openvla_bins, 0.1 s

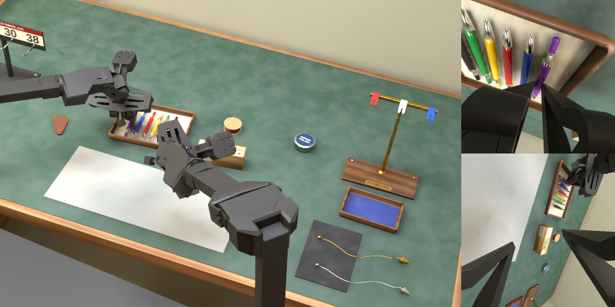R -105 15 1478, -2 4 100, -29 -96 3, 66. L -240 -90 1745, 16 35 92, -97 -11 21, 9. Camera 1220, 6 -70 -72

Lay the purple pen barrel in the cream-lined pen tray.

128 128 128 128 128 128 254 128 128 128 128 128 128 94
